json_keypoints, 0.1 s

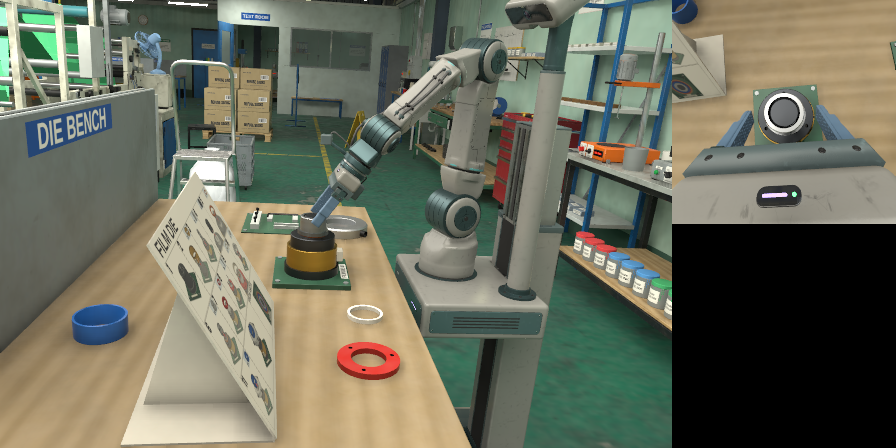R 421 167 145, 57 -1 -82, -2 -100 0, 90. Base. Camera 499 1352 471, -10 -96 -28, -99 8 6
{"arm": {"points": [353.0, 168.5, 244.0, 422.6, 222.4, 145.6, 420.2, 112.0, 145.3]}, "base": [0.0, 0.0, 0.000]}

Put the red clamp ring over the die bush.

{"arm": {"points": [353.6, 178.5, 272.4, 421.4, 241.9, 172.5, 418.6, 112.1, 172.5]}}
